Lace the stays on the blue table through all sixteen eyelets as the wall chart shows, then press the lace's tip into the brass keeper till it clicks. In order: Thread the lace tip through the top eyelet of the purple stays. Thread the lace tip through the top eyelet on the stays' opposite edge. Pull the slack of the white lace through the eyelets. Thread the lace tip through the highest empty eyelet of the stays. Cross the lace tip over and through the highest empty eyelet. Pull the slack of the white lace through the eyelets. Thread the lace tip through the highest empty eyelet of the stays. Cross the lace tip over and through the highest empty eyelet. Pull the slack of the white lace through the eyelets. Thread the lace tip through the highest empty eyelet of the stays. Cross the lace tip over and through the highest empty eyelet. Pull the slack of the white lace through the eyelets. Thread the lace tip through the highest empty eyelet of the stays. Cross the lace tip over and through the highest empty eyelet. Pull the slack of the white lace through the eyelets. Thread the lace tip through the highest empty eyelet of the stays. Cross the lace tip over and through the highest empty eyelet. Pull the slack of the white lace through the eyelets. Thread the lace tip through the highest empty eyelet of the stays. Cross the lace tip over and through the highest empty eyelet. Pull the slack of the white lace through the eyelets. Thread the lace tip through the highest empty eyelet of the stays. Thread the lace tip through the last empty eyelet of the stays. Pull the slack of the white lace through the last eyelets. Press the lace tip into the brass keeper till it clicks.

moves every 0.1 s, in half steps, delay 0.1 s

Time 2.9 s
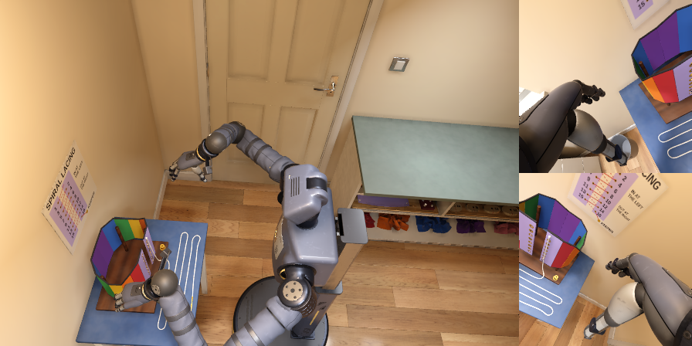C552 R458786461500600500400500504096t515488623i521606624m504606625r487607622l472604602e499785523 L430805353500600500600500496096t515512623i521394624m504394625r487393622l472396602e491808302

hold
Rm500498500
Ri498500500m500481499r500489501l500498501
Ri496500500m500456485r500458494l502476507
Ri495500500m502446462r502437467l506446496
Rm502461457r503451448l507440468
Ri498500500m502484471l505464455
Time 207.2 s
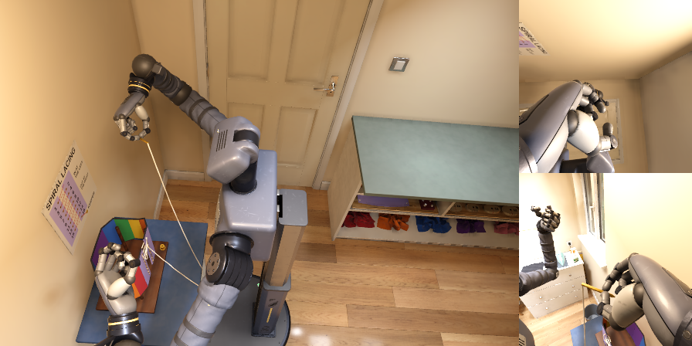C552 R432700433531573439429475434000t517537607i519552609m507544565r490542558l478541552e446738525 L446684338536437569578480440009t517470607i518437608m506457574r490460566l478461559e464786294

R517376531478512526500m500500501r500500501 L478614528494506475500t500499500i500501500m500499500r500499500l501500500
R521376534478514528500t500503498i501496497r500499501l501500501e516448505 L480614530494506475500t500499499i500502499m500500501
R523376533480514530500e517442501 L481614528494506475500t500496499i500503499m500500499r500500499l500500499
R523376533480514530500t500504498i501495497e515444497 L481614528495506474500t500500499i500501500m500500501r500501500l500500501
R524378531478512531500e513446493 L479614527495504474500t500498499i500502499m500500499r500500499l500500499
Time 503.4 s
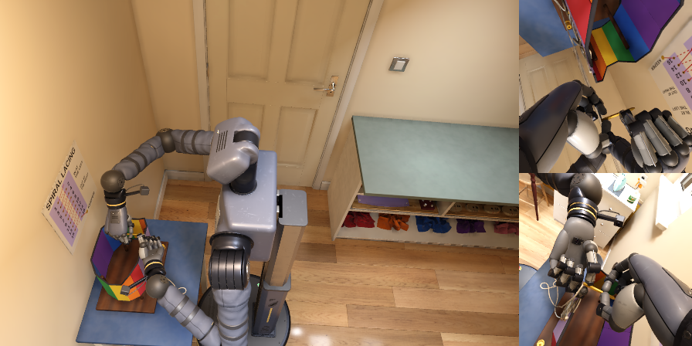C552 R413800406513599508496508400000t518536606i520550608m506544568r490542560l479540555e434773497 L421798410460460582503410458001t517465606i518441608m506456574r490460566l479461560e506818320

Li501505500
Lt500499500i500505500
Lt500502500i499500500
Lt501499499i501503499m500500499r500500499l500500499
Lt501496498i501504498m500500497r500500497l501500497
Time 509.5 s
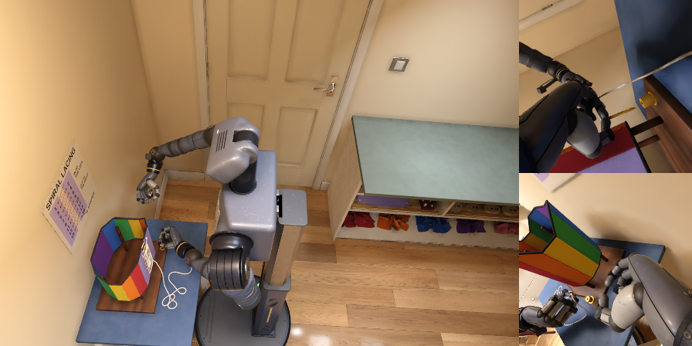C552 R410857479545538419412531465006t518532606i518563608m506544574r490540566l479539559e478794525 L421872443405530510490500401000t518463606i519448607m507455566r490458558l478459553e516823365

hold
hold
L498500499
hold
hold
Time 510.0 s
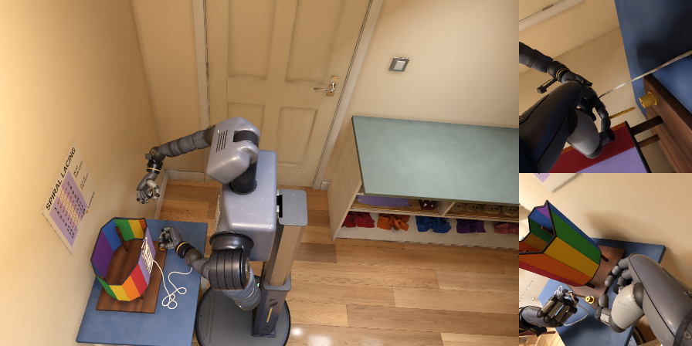C552 R410857479545538419412531465006t518532606i518563608m506544574r490540566l479539559e478794525 L421872443405530510490500401000t518463606i519448607m507455566r490458558l478459553e516823365

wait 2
L503502500505500496500
L504504498508500496500
L504506498505500496500
L501508498
L500508500e494500501
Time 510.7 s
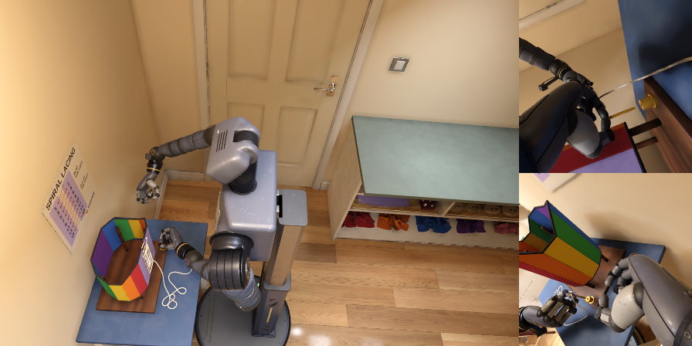C552 R410857479545538419412531465006t518532606i518563608m506544574r490540566l479539559e478794525 L421873443406532511490504401000t518463606i519448607m507455566r490458558l478459553e516823364

L500510500e494500501
L500512500e495500504
R500500500 L500514500e496500505
L500514500e495500506
L500514500e494500505
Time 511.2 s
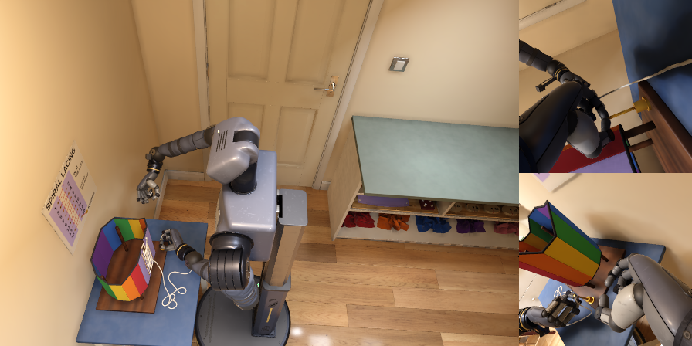C552 R410857479545538419412531465006t518532606i518563608m506544574r490540566l479539559e478794525 L421876443406532511490504401000t518463606i519448607m507455566r490458558l478459553e515823365

L500514500e494500505
L500514500e494502505
L500514500e493502502
L500512500e493502502
Le496500502
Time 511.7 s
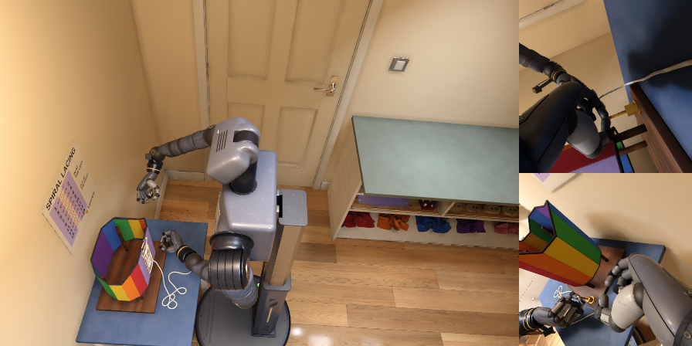C552 R410857479545538419412531465006t518532606i518563608m506544574r490540566l479539559e478794525 L421879443406532511490504401000t518463606i519448607m507455566r490458558l478459553e514823366

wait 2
R500500500
hold
L501500498
hold
L501498498
L501496498t500498500i500502499m500500501r500500501l501501501e497502490
hold
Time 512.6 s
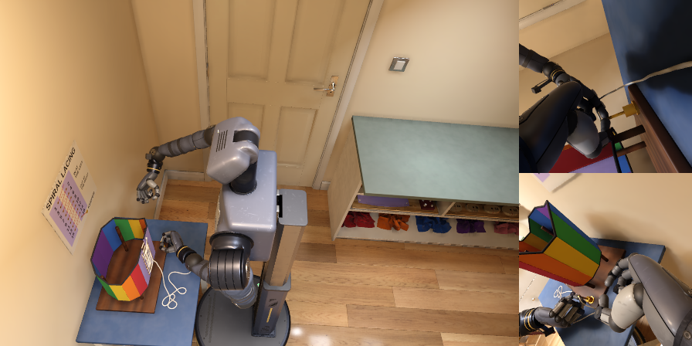C552 R410857479545538419412531465006t518532606i518563608m506544574r490540566l479539559e478794525 L421880443406533511490504401000t517462606i519448608m507455566r490458558l478459553e513823366

L498496499502500501500m500501502r500500501l500501501
Lt500498499r500500501l500500501
hold
L500498500
hold
hold
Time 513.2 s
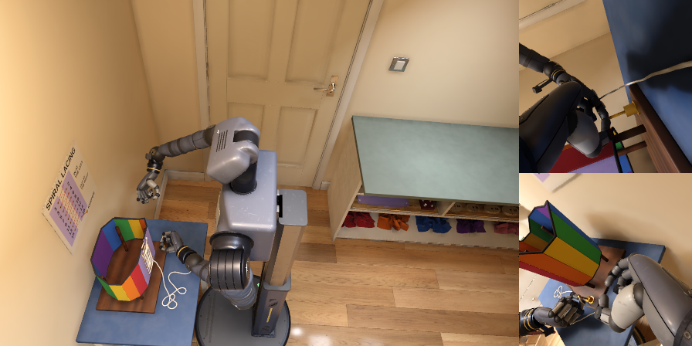C552 R410857479545538419412531465006t518532606i518563608m506544574r490540566l479539559e478794525 L421880443406532511490504401000t518462606i519448608m507456568r490459560l478460554e513823365

L500496500
hold
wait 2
R512486501t499492500i499508500 Lt500499499m500500501r500500501l501500501
R524470506t498488500i498514499 L504498498t500502500i500497500m500500502r500500502l501501502
R528464509t497488501 L523494493t500505500i499492500m500499504r500499503l500501504
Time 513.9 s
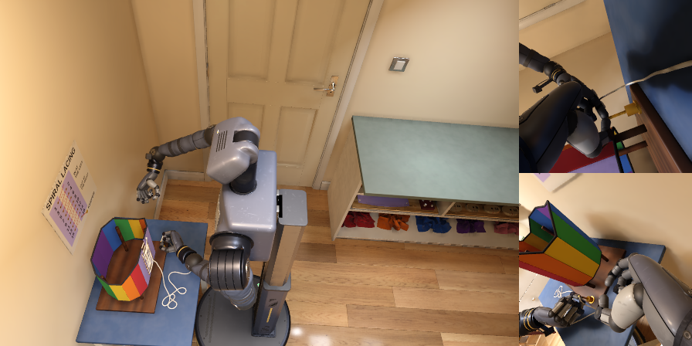C552 R410856479545538419412531465010t517530606i518565608m506544574r490540566l479539559e479793526 L421879443406532511490504401000t518462606i519448608m507457568r490459560l479460555e513823365

R529464508t499492501i499507500 L544488486t499502500i499494500m499499504r500499503l500501504
R529464505t500496500 L559474473t499509501i498489500r500500502
R529464505 L565458459t500504500i500495500m500500502
R528464506 L565448442t500510500i499489500r500501501
R527464508 L562438429t499511501i499487500e576470425
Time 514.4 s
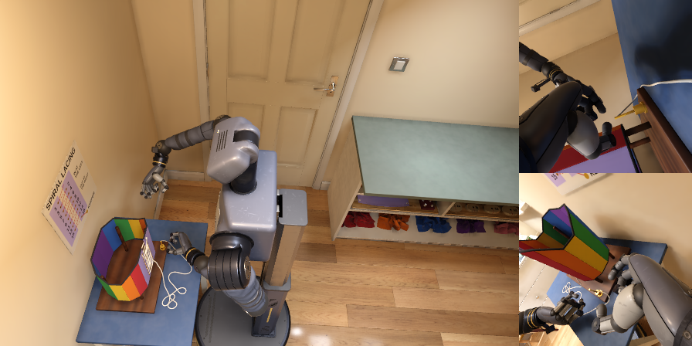C552 R418847481545538419412531465029t516517607i516577608m506544574r490540566l479539559e488786534 L433874437406532511490504401009t517470607i518436608m506456573r490458564l479461559e525821358

R528464506 L555434419i498489500m500501501r500501501e571464418
R526464505 L547434413t498507500r500501501
R526464505 L544436410
R525468507 L541440415t500502499
R516480505 L524462446
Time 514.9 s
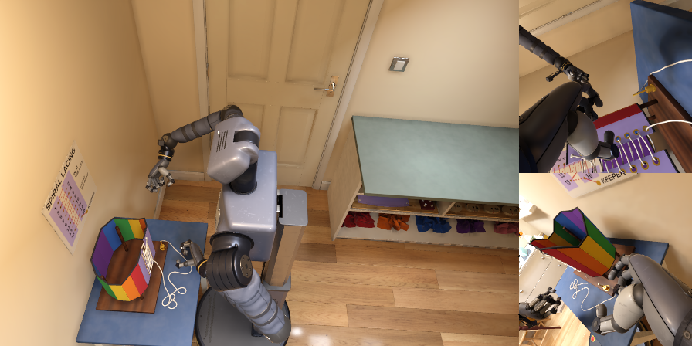C552 R425837483545538419412531465029t516517607i516577608m506544574r490540566l479539559e495777540 L447857416406533511489504401028t515483607i516423608m506457574r490460566l479461559e541812334

L508486481
R500500500
hold
hold
hold
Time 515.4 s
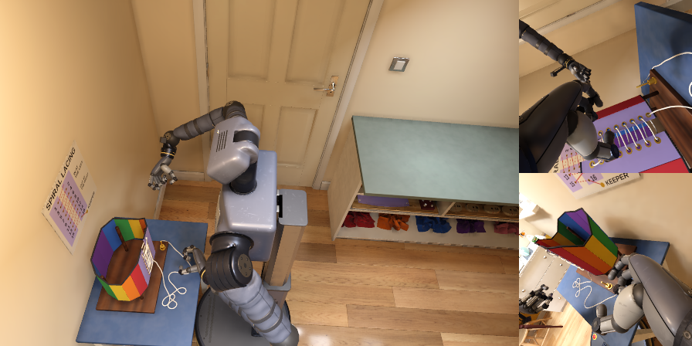C552 R427834484545538419412531465029t516517607i516577608m506544574r490540566l479539559e497774542 L450852409406532511490504401028t516483607i516423608m506457574r490460566l479461559e545807327

L502502497
hold
R502500501 L498502499
hold
hold
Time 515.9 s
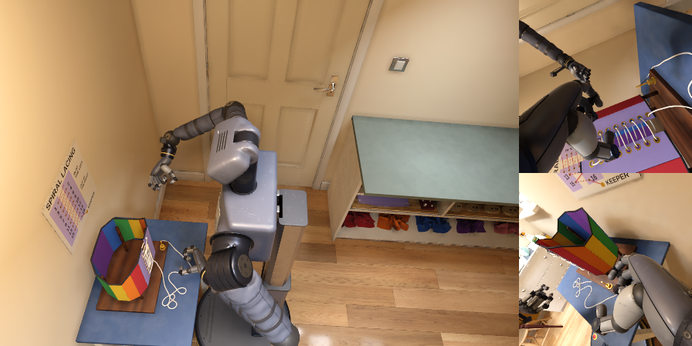C552 R428834483545538419412531465029t516517607i516577608m506544574r490540566l479539559e497774542 L450852409406532511490504401028t516483607i516423608m506457574r490460566l479461559e545807328

hold
hold
hold
hold
hold
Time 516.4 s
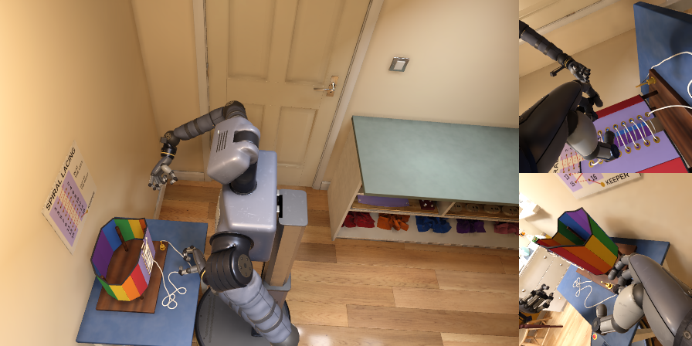C552 R428834483545538419412531465029t516517607i516577608m506544574r490540566l479539559e497774542 L450852409406532511490504401028t516483607i516423608m506457574r490460566l479461559e545807327

hold
hold
hold
hold
hold
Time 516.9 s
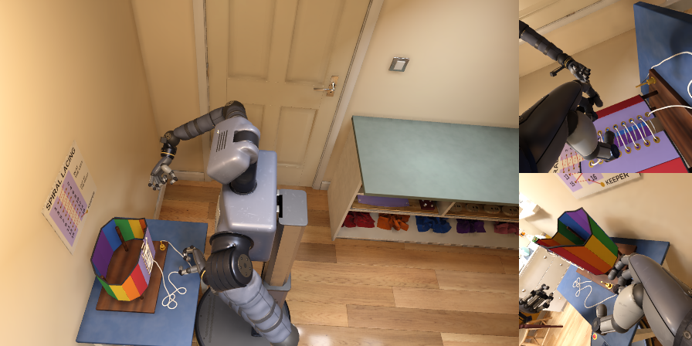C552 R428834483545538419412531465029t516517607i516577608m506544574r490540566l479539559e497774542 L450852409406532511490504401028t516483607i516423608m506457574r490460566l479461559e545807327

done
